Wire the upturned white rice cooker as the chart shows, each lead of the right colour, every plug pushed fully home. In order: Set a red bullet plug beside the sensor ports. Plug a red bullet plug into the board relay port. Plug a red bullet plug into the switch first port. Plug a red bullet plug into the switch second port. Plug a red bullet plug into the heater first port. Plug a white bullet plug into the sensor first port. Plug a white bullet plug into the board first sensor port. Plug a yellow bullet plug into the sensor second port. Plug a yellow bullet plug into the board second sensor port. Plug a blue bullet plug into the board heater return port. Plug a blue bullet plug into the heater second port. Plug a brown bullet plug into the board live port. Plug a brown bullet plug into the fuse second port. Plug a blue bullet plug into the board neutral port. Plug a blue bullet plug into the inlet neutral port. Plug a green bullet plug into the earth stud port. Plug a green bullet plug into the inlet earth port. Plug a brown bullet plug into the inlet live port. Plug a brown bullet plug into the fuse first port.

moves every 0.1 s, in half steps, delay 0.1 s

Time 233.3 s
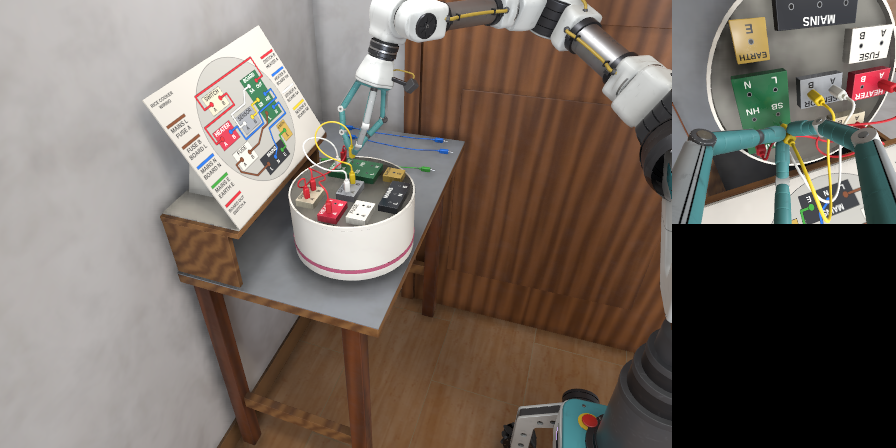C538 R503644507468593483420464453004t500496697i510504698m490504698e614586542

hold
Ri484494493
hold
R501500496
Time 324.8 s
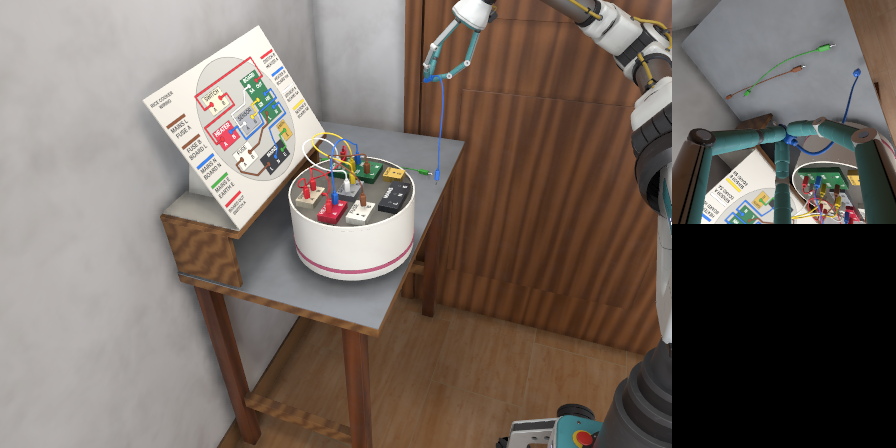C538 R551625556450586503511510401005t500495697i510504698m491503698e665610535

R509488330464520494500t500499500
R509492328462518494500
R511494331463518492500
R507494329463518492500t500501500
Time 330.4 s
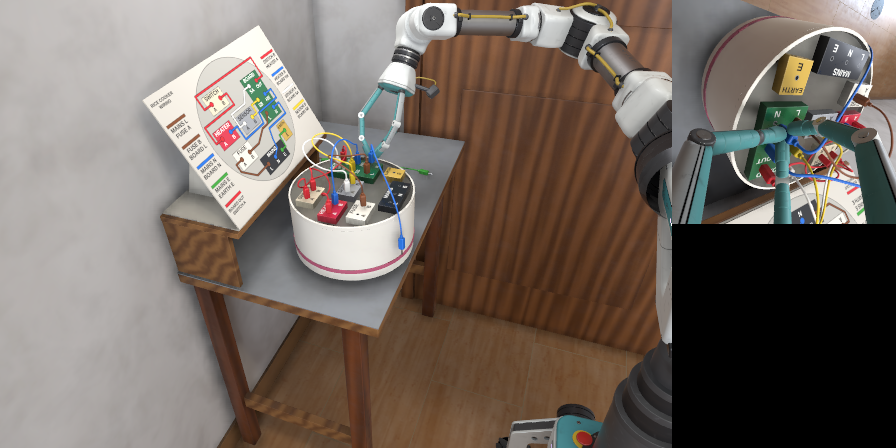C538 R513650511463578449448437442004t500496696i510504698m491503698e632598538

hold
Rt500506497i474492489m527494488
Rt500508497i473491488m528493487
R501500496i472491488m529493487
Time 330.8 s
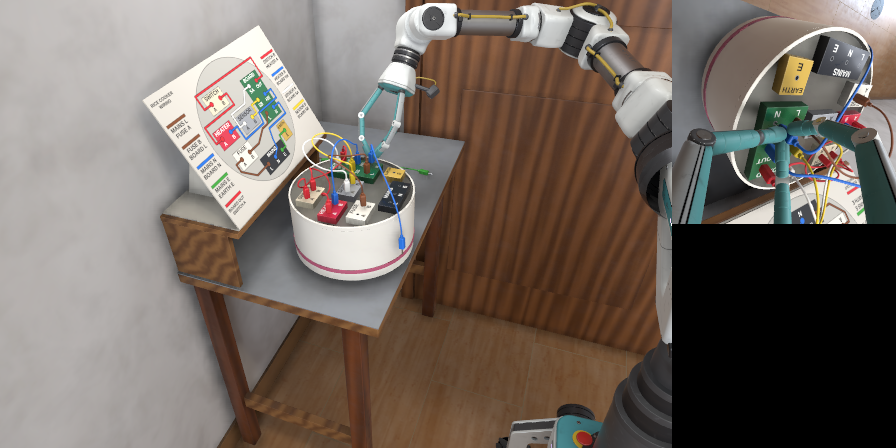C538 R513650511463578449448437442003t500497696i510505698m491503698e632598538

R501504496t500508497i469490485m532491485
R501506496t500508497i468489485
R501508496t500507497i470491487m530492486
Ri471491487
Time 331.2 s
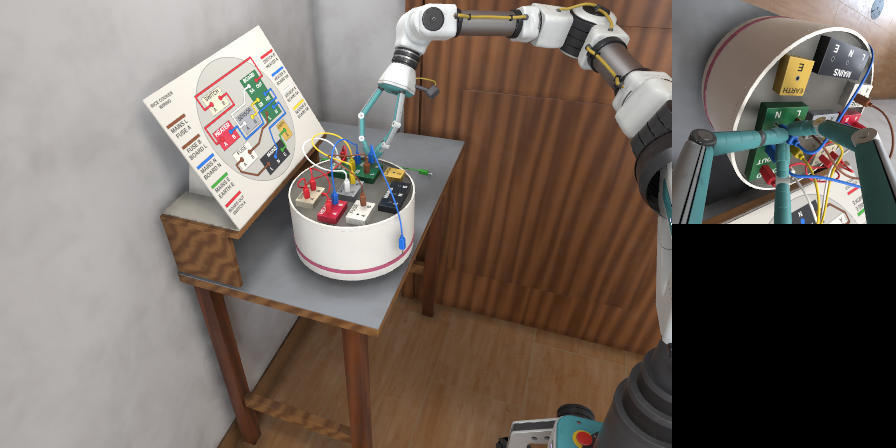C538 R513650511463578449448437442002t500498695i510504698m491503698e632598538

Rt500506498
R501502496i469490486m531492486
Ri468490485m532492485
Ri470491486m531492486
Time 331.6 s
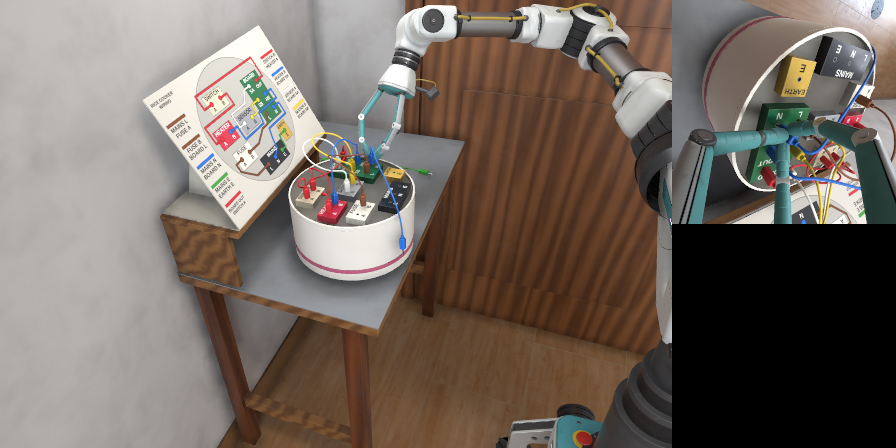C538 R513651511463578449448437442002t500498695i510505698m491503698e632598538

Ri470491487
R499500496500500500500t500504499i479493492m521493491
R499496496t500501500i494498498m507498498
R499492496t500499500i501500500m499500500
Rt500499500i501501500m499501500
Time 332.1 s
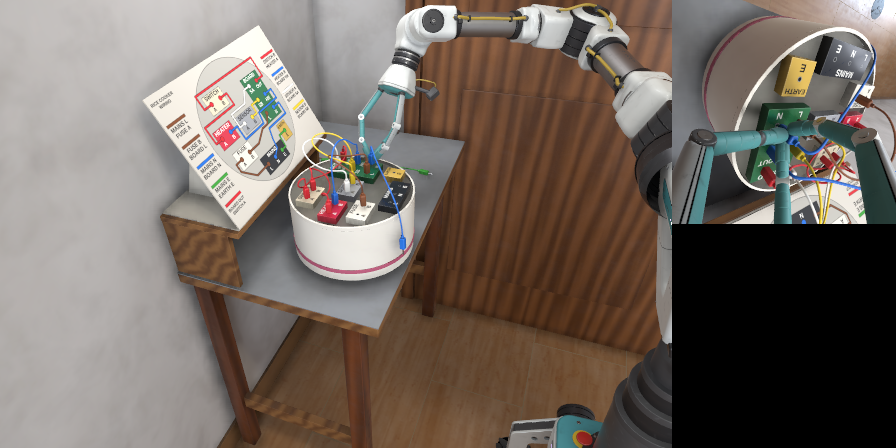C538 R513651511463578449449437442003t500498696i511505699m491503698e632598538

R501490496t500498500i501501500m499501500
R501482496505500497500t500498500i501501500m499502500
R501472496511502493500t500497500i502502500m498502500
R498464493522502486500
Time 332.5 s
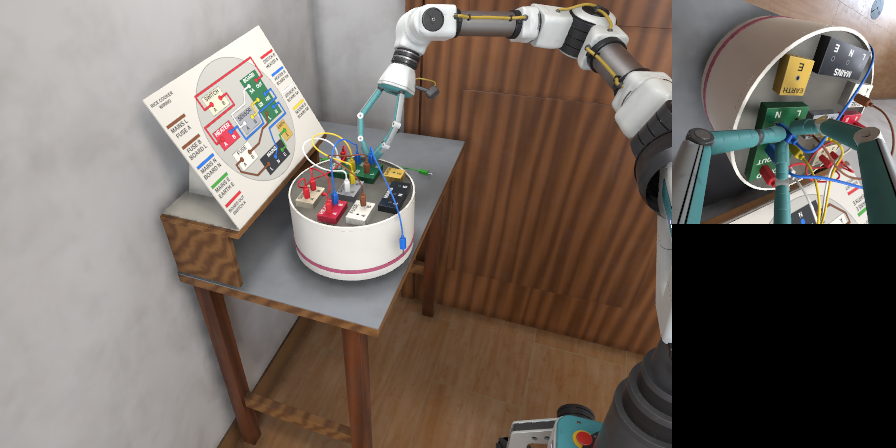C538 R513650511463578450448438442008t500495696i513506699m489504699e632598538

R497460491530502479500t500495501i501501500m498502500e452454486
R494466485539502473500t500493502i500501500e437444481
R491474482544502470500t500494504i498500501m501501501e429436474
R491484482541504472500t500500501i495498499m505498499
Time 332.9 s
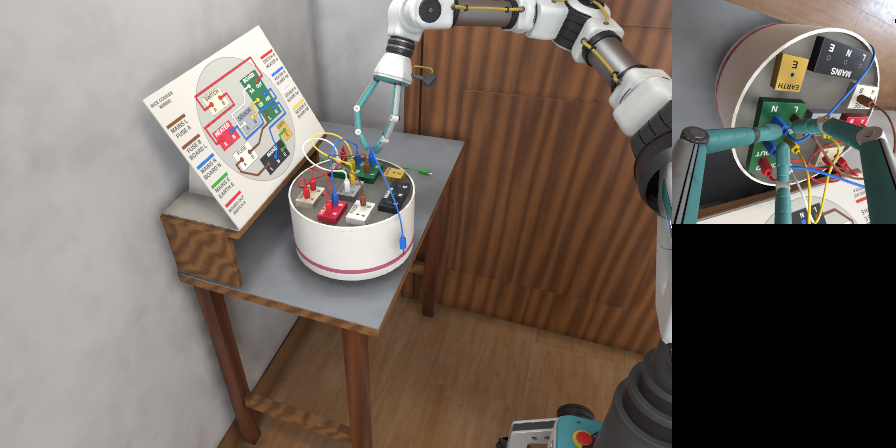C538 R513646511469586459443449435014t500491697i514507699m487506699e626591537

R491490482535504476500t500511496i484491494m516491494
R496498488525502483500t500503500i497498500m502499500
R499502491t500500502i500500502m500501502
R501504496i500501503m500501503
